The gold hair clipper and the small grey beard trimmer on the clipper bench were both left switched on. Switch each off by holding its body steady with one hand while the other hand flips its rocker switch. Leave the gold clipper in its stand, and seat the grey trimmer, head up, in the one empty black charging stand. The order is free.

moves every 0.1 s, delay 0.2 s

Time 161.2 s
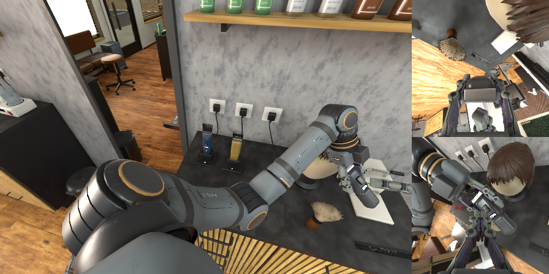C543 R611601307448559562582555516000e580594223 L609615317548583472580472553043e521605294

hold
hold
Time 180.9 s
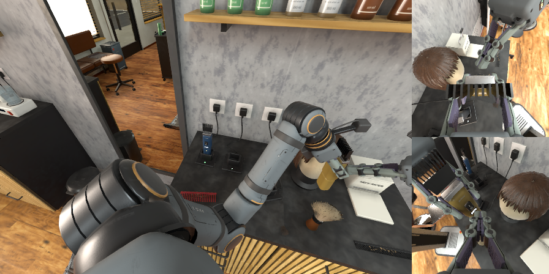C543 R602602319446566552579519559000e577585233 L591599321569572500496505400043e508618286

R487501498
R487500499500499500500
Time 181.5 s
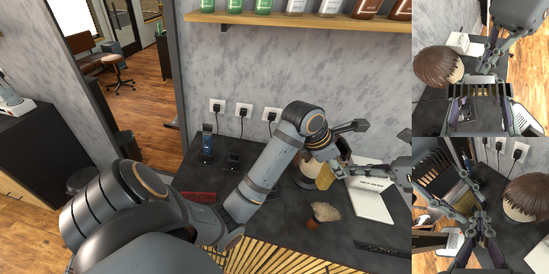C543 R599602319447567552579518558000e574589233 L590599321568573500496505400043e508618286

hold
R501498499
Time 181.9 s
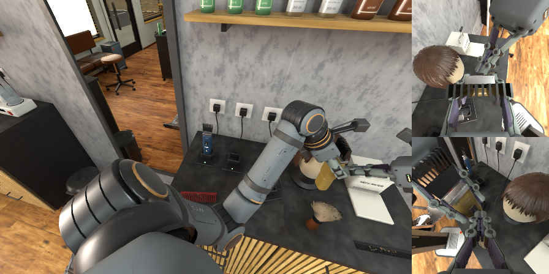C543 R599602319446567552579518558000e574589234 L590599321569573500496505400043e508618286

R536484489 L484508503496492502500
R542475482 L467515507493485505500
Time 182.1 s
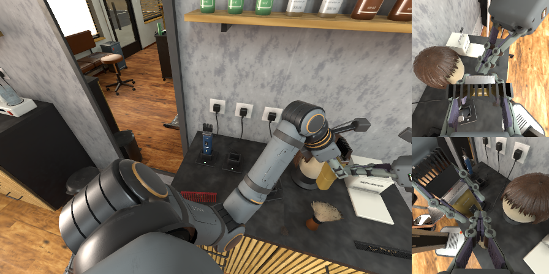C543 R603601318445566551578519559000e577585233 L590600321569573501498504400043e508618286

R540470478 L454521511490479507500
R531471478 L443525516489474509500
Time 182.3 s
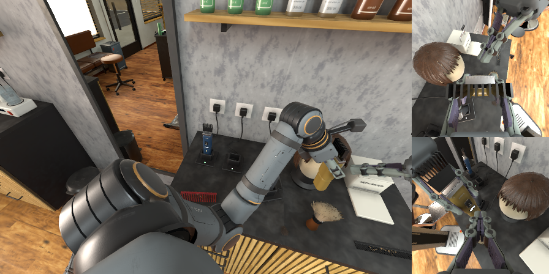C543 R608599317445566551578519559000e582579232 L587602322568574503503501400043e505620287

R521477482501500499540 L439527521489472510500
R511486488500500499540 L438527529491470511500
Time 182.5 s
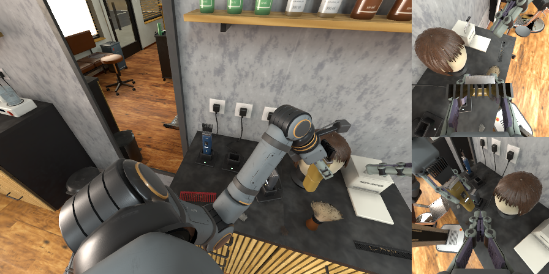C543 R615594313445566551578519559000e586573230 L578606324564577507517495401043e497622289

R504493494500500500540 L441526536493470511500
R501497497500500500540 L446524544496470510500
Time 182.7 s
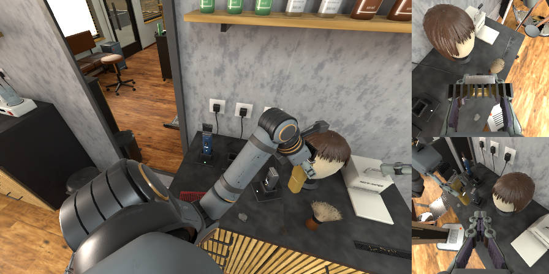C543 R618591311446566551578518560007e588570230 L567611330556582514537490407043e488624295

R499499498500500500540 L452522550498470509500
R498499497500500500540 L459520556501471507500
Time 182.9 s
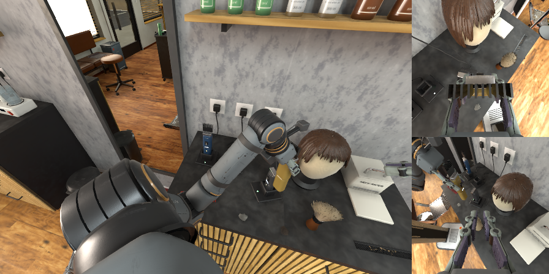C543 R619591311445566551578519559026e589568229 L560615335550585518548490413043e477622302

R498499497500500500540 L464518560503472505500
R498499497500500500540 L468516563505473503500
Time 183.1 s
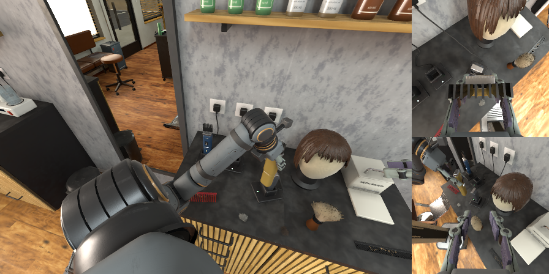C543 R619591311445566551578518560062e589568229 L552619346541587527565493425043e468619309

R498499497500500500537 L470515564505473502500
L472515565506474501500
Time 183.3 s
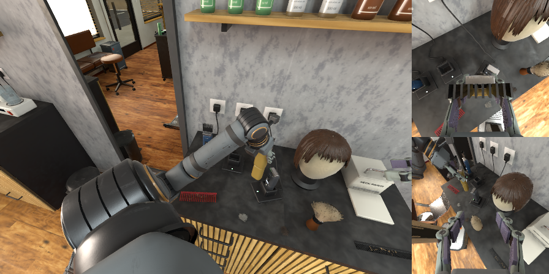C543 R619591311445566551578519560089e589568229 L547622357535587535576496435043e462615314

L473515564506474500500
L474516562507475499500
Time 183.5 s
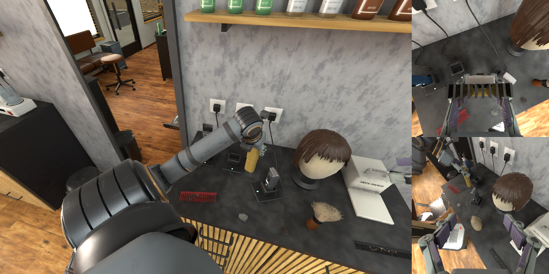C543 R619591311445566551578519559106e589568229 L543625367529586542585498447043e458612317

L476516558506477499500
L481518544505482499500
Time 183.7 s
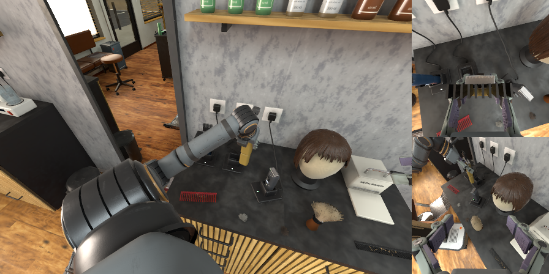C543 R618591311445566551578519559106e589568229 L539628378523585548591499459043e457610318

L487518528504488500500
L493513512
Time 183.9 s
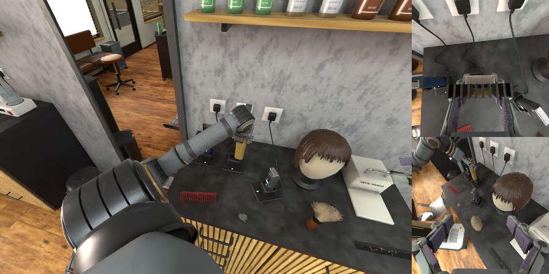C543 R618591311445566551578519559106e589568229 L536631384519584552594499467043e457609319

hold
hold
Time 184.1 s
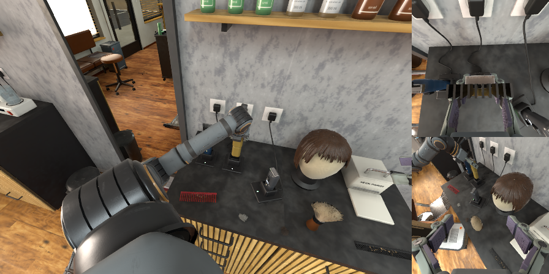C543 R618591311445566551578519559106e589568229 L535634388516583554596500472043e457610318

hold
L500498498
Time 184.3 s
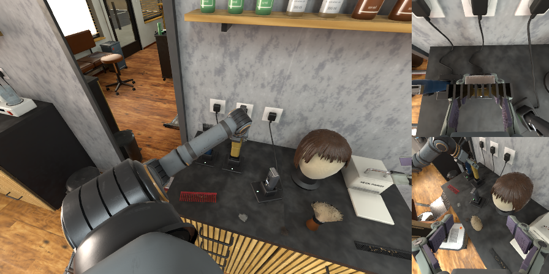C543 R618591311445566551578519559106e589568229 L535634388516582554596500472043e457610318

hold
L500499498
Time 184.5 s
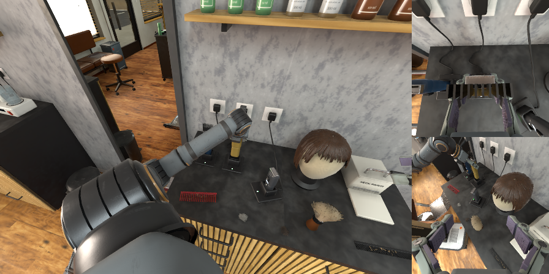C543 R619591311445566551578519559106e589568229 L535634388516582554596500472043e457610318

L500501498
L500504497
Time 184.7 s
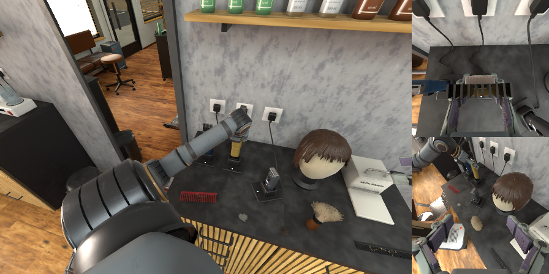C543 R619591311445566551578519559106e589568229 L535634388516582554596500472043e458611318

L500505497
L500506497
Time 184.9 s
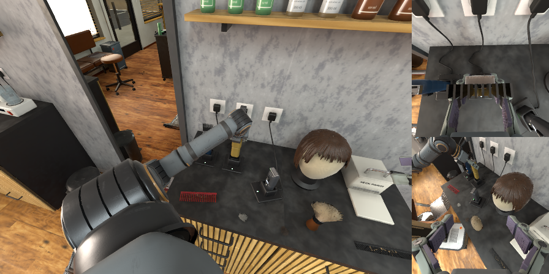C543 R618591311445566551578519559106e589568229 L535636388516582554596500472043e458611318

L500505498
L499505498
